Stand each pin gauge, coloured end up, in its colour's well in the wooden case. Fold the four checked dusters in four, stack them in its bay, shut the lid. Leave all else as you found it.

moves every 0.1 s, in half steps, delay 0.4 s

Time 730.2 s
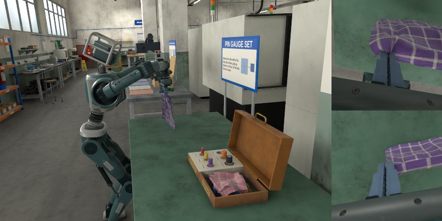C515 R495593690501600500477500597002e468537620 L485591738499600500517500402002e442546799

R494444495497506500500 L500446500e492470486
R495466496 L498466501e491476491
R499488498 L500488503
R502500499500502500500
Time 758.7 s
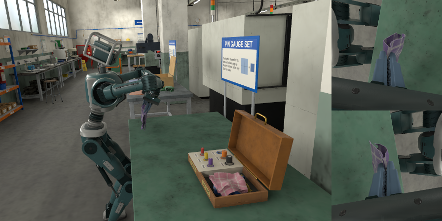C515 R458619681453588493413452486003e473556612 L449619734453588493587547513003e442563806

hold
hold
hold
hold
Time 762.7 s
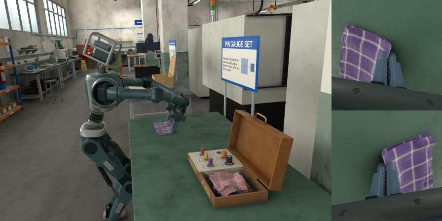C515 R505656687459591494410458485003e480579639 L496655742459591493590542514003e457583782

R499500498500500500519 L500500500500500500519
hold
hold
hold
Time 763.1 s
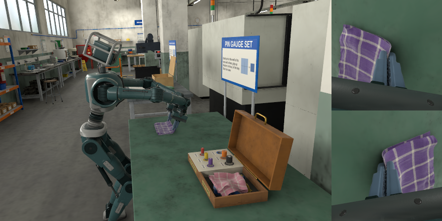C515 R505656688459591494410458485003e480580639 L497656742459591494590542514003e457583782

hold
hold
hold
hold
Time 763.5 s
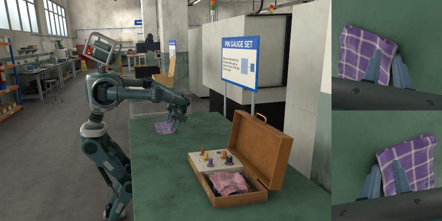C515 R505656687459591494410459485022e480580639 L496655742459591494590542514022e457583782

R507480503501500492500 L507480500501500492500
R512460504503500483500 L513462501503500483500
R512448504504500478500 L516450501504500478500e491452529
R511452502502500479500 L514456502504500478500
R508470501501500487500 L508472501502500486500
R503490500
hold
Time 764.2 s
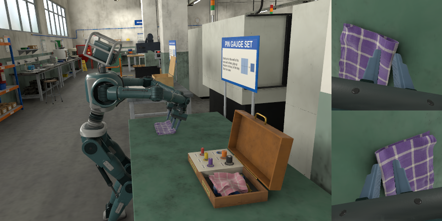C515 R507651688466594495407466485022e480574635 L498650742466594495593534515022e456577785

hold
R490494500502490499540 L490494502499516498540
R477488499503480498540 L482488505498530494540
R473482499505474497540 L476484507500536493540
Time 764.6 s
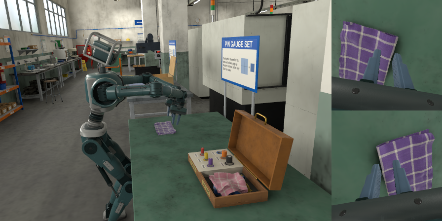C515 R508645688474596495405474484022e480570633 L500645742474597496595526515022e455574788

R474482498505474497540e496476483 L476484507500534493540
R474484498505474497540 L476486507498534494540
R473486499503474498536 L476484507498536494540
R473484499503474498500 L476484504498536494536
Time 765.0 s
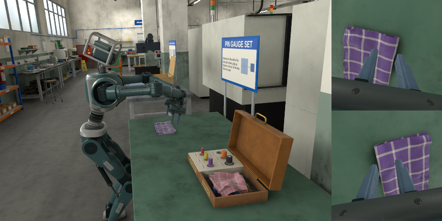C515 R505644688475597495406475475039e480568630 L497644743477597499597523502040e453572791

R473484499503476498500 L476484504498534494500
R474484498503476498500 L476484504499534496500
R474484498503474498500 L477484506499534496500
R473484499505474497500 L477486506498536494500
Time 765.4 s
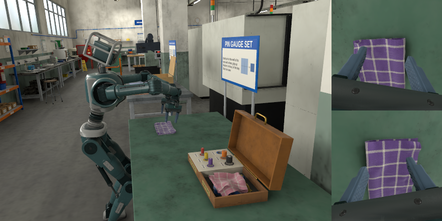C515 R500640688479598493412478457075e479564627 L492640745482598503595518476076e450569796

R473484499505474497500 L477486506498536494500
R474484498503474498500 L475484506498534494500
R474484498503474498500 L476484504500534493500e480484521
R473484499503476498500 L476486504498534494500e483486517
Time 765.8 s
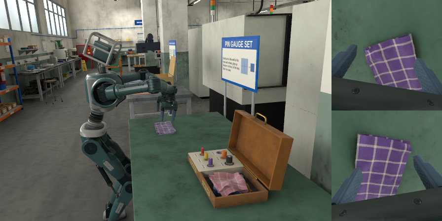C515 R494637688482598493422481441088e478562624 L487637746488599506587514453099e447567800

R473484499503476498500 L476486504499534496500e483488517
R473484499503474498500 L477484506499534496500
R473484499505474497500 L476484504498536494500
R474484501505474497500 L476484504498536494500
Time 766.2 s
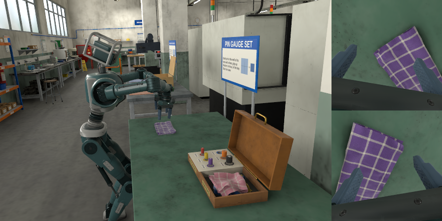C515 R488633688487599493436486425088e477560622 L481634747496600507570508429099e443564805

R474484501503474498500 L476486504498534494500
R474484498503476498500 L476486504498534494500
R474484498503476498500 L476484504500534493500
R473484499503474498500 L476484504501534494500
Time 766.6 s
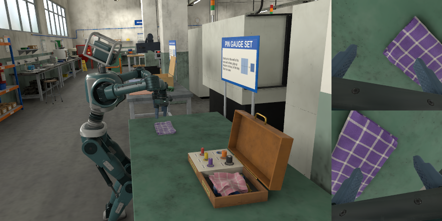C515 R482630688490599494451490414088e476558620 L476630748502600507550505413099e438562809

R474484501503474498500 L478484503499534496500
R474484501505474497500e494486492 L476484504498534494500
R474484501505474497500e494484495 L475484503498534494500
R473484499503474498500 L475486503498536494500
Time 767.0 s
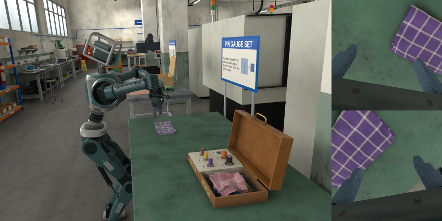C515 R477626688493600495465492407088e475556618 L472627749508600505530502405099e433561813

R473484499503476498500 L477486502498536494500
R473484499503476498500 L477484502498534494500e468492517
R474484501503474498500 L475484503499534496500
R474484501503474498500 L475484503499534496500
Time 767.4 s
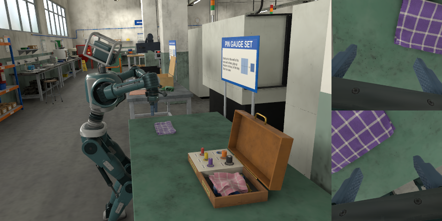C515 R471623689496600497484496401088e474553617 L467624750514599501504500400099e427561818

R476486500503476498500 L478486503498532494500
R484492499503486498500 L485490503499520496500
R494496499502494499500
R500500500 L500500500
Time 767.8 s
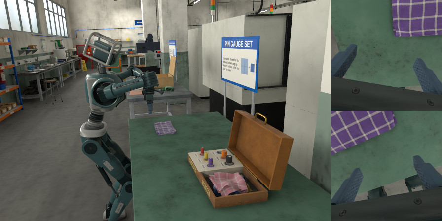C515 R465619689499600499505499400088e473552616 L461620750518598495475500403099e420561822

L502502499500500500500
hold
R504506499500500500470 L500500500
R528530498
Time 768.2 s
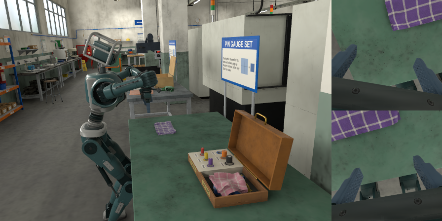C515 R463618689500600501512501401088e473552615 L459619751520598493467500406099e417561823

R555556495503500500500
R570572495504498502500
R571574494e507544493
R571574494503498500500e506540498
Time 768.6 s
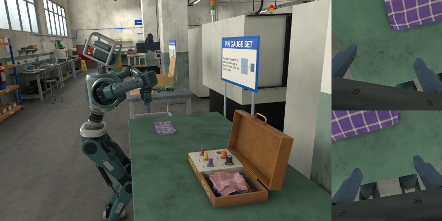C515 R464619689500600500512500401081e474553615 L459619751520598493467500406099e418561823

R573572496503498498500e506536501
R571574494503498498500
R565570496503498500500
R540560499
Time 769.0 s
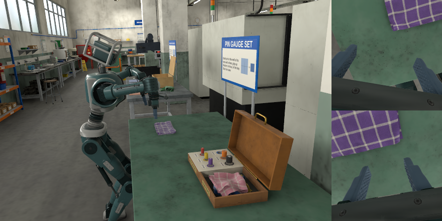C515 R478634687499600502513502401058e475563613 L459619751520598493467500406099e418561823

R516548501
R500542500
R500538500
R500524500
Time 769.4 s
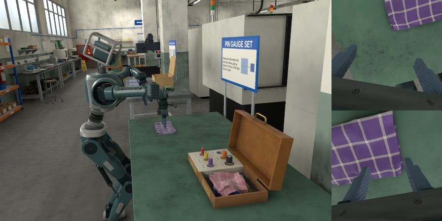C515 R493651686498600504514504401058e476571615 L459619751520598493467500406099e418561823

hold
hold
hold
R500500500
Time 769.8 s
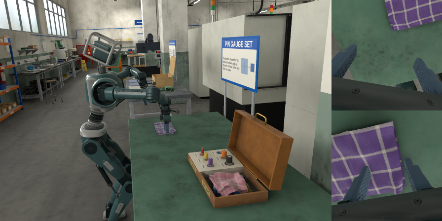C515 R493658686499600504514504401058e477575616 L459619751520598493467500406099e418561823

R500504500
R500506500
R500508500
R500508500
R498508501
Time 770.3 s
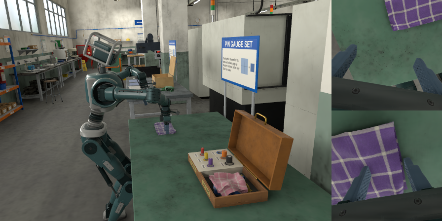C515 R493659686499600504514504401058e477575616 L459619751520598493467500406099e418561823

hold
hold
hold
hold
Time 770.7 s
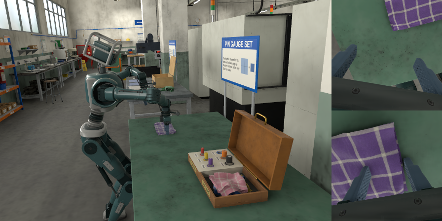C515 R493659686499600504514504401058e477576617 L459619751520598493467500406099e418561823

R500506500503498500460
R500506500503498500460
R498506501503500500460
R499506506503500500490
R499504506503500500490
